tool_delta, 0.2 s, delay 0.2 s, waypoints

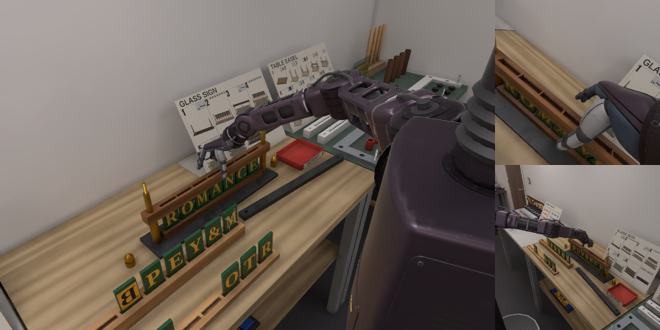R -112 585 802, -15 98 -16, -82 -3 57, 76, tips 13 -5 104, 20 82 106, 5 86 105, -8 33 56, -18 33 51. Base. Camera 729, -1 58 82, 100 1 0

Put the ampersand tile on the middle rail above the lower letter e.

R561461492501491506463t500521501i500485499m500480500r500500500l500500500 B500500500
